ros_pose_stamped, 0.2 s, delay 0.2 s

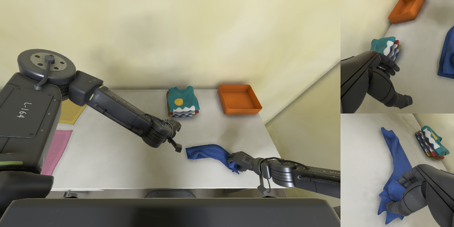R 273 -301 794, 1 0 -100, 73 68 0, 23, tips 13 21 104, 17 57 105, 3 56 105, -11 53 102, -24 54 92. L 378 -17 904, 0 0 -100, -87 50 0, 53, tips 13 -6 105, 18 -72 105, 3 -72 105, -11 -72 103, -23 -74 92. Base. Head 0 54. Camera 125 -1 1425, 58 0 -81, 0 -100 0
right_pose: {position: {x: 0.2734, y: -0.3007, z: 0.7940}, orientation: {x: 0.399, y: 0.917, z: 0.001, w: 0.004}}
right_gripper: {position: 0.0230}
right_thumb: {thumb_x: 0.0127, thumb_y: 0.0212, thumb_z: 0.1044}
right_index: {index_x: 0.0174, index_y: 0.0572, index_z: 0.1050}
right_middle: {middle_x: 0.0033, middle_y: 0.0563, middle_z: 0.1046}
right_ring: {ring_x: -0.0105, ring_y: 0.0532, ring_z: 0.1020}
right_little: {little_x: -0.0236, little_y: 0.0541, little_z: 0.0918}
left_pose: {position: {x: 0.3781, y: -0.0173, z: 0.9039}, orientation: {x: 0.500, y: -0.866, z: -0.002, w: 0.002}}
left_gripper: {position: 0.0534}
left_thumb: {thumb_x: 0.0128, thumb_y: -0.0063, thumb_z: 0.1045}
left_index: {index_x: 0.0176, index_y: -0.0724, index_z: 0.1050}
left_middle: {middle_x: 0.0034, middle_y: -0.0724, middle_z: 0.1055}
left_ring: {ring_x: -0.0109, ring_y: -0.0719, ring_z: 0.1026}
left_little: {little_x: -0.0233, little_y: -0.0739, little_z: 0.0917}
base: {forward: 0.0000, left: 0.0000, turn_left: 0.000}
head: {pan: -0.002, tilt: 0.948}

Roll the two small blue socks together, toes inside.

right_pose: {position: {x: 0.2770, y: -0.2968, z: 0.7905}, orientation: {x: 0.400, y: 0.917, z: -0.003, w: 0.001}}
right_gripper: {position: 0.0117}
right_thumb: {thumb_x: 0.0128, thumb_y: 0.0272, thumb_z: 0.1044}
right_index: {index_x: 0.0175, index_y: 0.0507, index_z: 0.1051}
right_middle: {middle_x: 0.0033, middle_y: 0.0499, middle_z: 0.1046}
right_ring: {ring_x: -0.0105, ring_y: 0.0453, ring_z: 0.1021}
right_little: {little_x: -0.0227, little_y: 0.0451, little_z: 0.0918}
left_pose: {position: {x: 0.3782, y: -0.0176, z: 0.9040}, orientation: {x: 0.500, y: -0.866, z: -0.002, w: 0.002}}
left_thumb: {thumb_x: 0.0128, thumb_y: -0.0064, thumb_z: 0.1045}
left_middle: {middle_x: 0.0036, middle_y: -0.0727, middle_z: 0.1053}
left_ring: {ring_x: -0.0102, ring_y: -0.0714, ring_z: 0.1023}
left_little: {little_x: -0.0236, little_y: -0.0736, little_z: 0.0918}
base: {forward: -0.0001, left: 0.0002, turn_left: 0.000}
